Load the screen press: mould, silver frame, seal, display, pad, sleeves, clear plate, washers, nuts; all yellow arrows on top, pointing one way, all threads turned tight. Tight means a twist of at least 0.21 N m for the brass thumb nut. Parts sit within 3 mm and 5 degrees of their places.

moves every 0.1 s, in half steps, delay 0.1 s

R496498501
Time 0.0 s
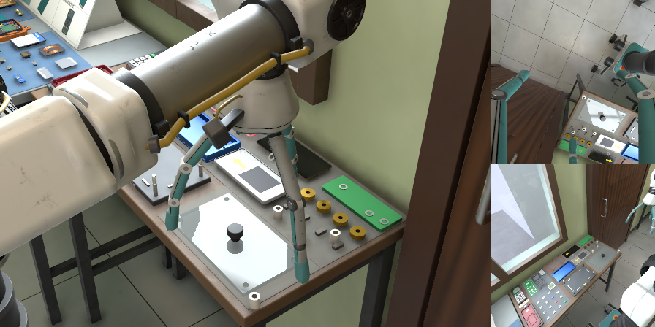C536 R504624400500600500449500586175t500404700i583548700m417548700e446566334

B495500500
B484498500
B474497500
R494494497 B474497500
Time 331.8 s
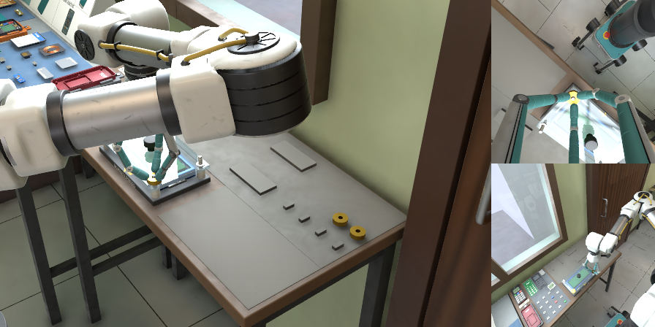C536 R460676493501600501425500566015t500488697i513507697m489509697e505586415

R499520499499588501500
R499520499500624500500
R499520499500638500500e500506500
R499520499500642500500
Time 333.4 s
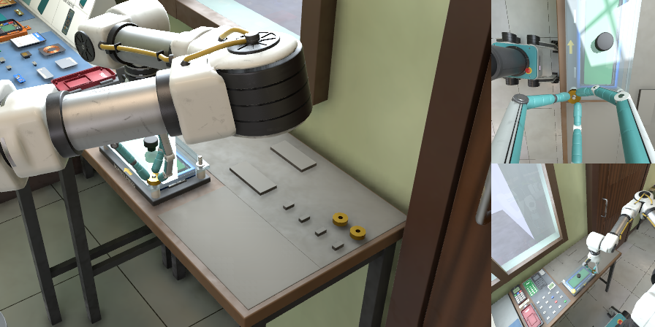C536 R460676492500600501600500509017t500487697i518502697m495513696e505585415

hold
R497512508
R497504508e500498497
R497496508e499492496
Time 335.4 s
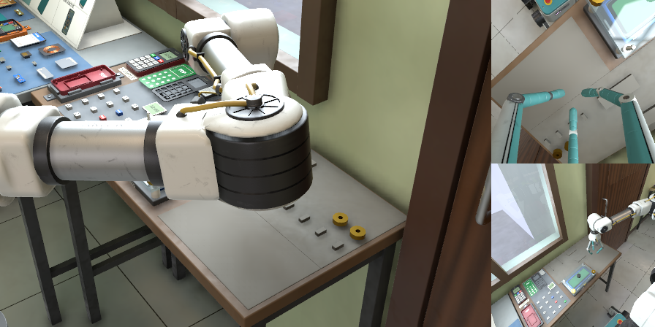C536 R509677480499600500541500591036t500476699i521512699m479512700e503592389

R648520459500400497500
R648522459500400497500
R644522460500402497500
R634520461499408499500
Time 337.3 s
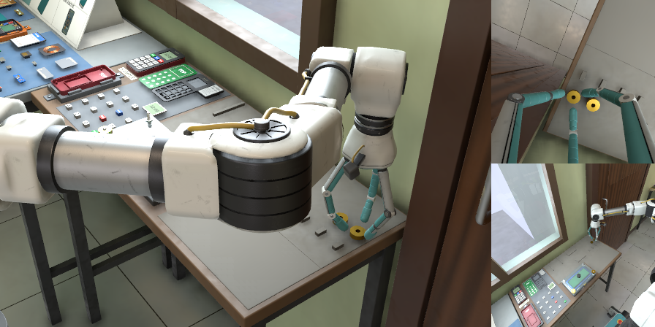C536 R551686468500600500449500586036t500476699i521512699m479512700e504598390

R496514501
R497508503
R499504501
hold
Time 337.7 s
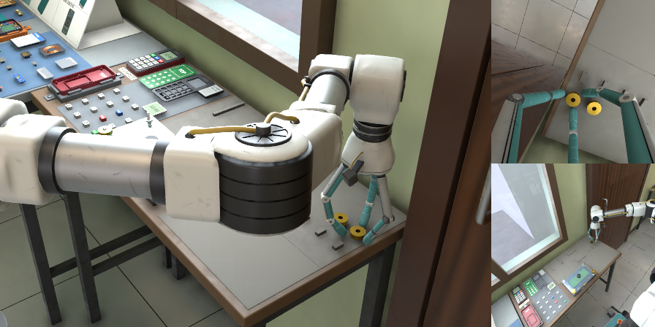C536 R551689469500600500449500586036t500476699i521512699m479512700e504599390

Rt500502500i498499500m503498499
Rt500504500i497498500m505497499
Rt500504500i497498500m505497500
Rt500504500i497498500
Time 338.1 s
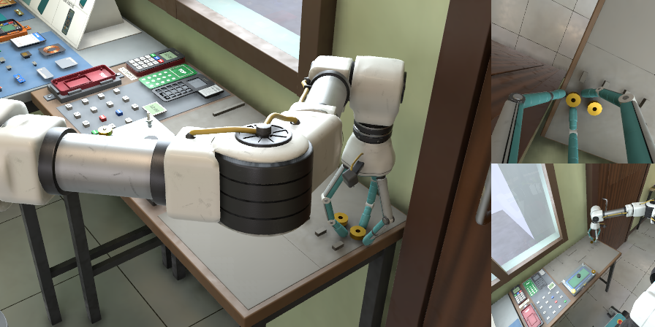C536 R551689469500600500449500586029t500479699i519511699m482510699e504599390

Rt500504500i497498500m503498500
Rt500504500i497498500m504498500
Rt500499500i496498500m501500500
Rt500503499i496498499m505497499
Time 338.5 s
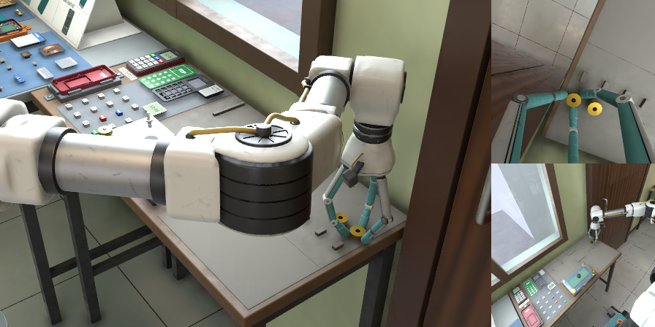C536 R551689469500600500449500586024t500481700i517510700m485509700e504599390

Rt500508497i491495497m510494496
Rt500511497i489494496m513493495
Rt500508498i492495497m510494496
Rt500507498i491495497
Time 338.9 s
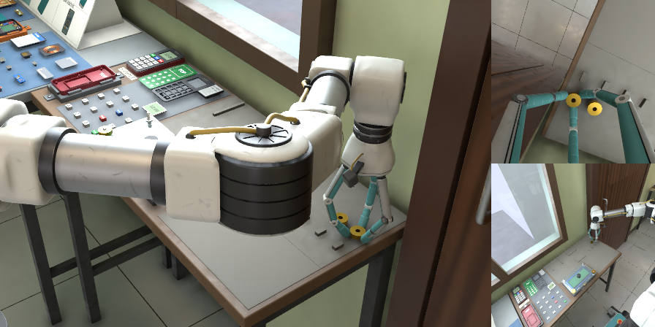C536 R551689469500600500449500586022t500483699i516509699m486509699e504599390

Rt500506498
Ri491496497
hold
hold
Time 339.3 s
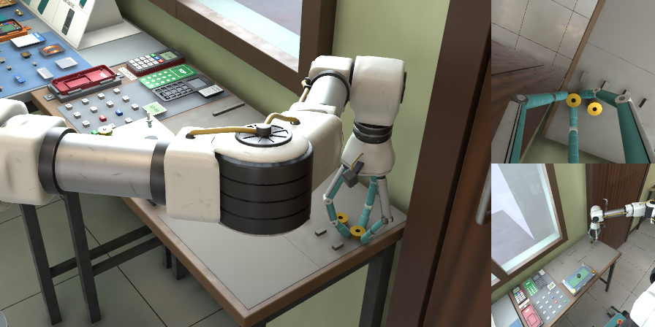C536 R551689469500600500449500586022t500483699i516509699m485509699e504599390

hold
hold
R496496501
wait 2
R497494500
hold
R497496500
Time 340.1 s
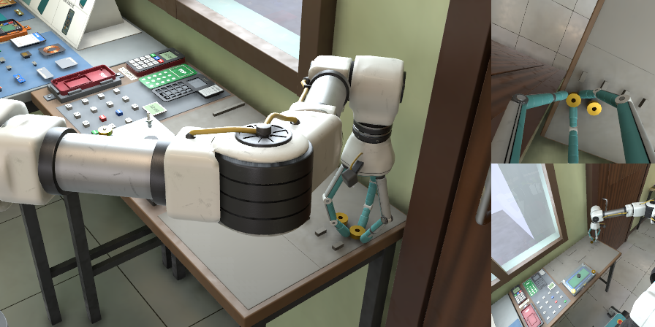C536 R550689469500600500449500586022t500483699i516509699m485509699e504599390

hold
R497496500
R497490500500498500500
R494480503500496500500
R479458516500484500500
R459438530500466500500i490496497m509493497
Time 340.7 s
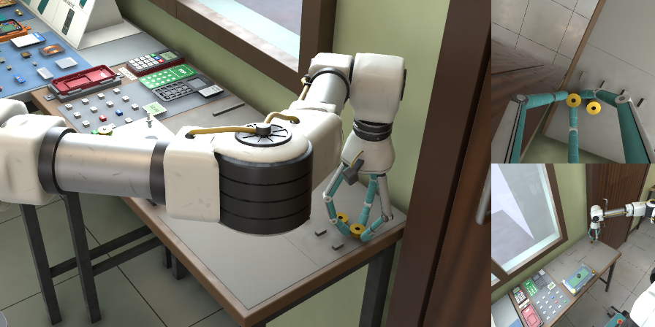C536 R550686469500600500447500585022t500483699i516509699m485509699e504598390

R428424555500438500500e500466514
R400424578500414500500e503466528
R377440595499396499500e506468545
R366460604497384500500m511493496
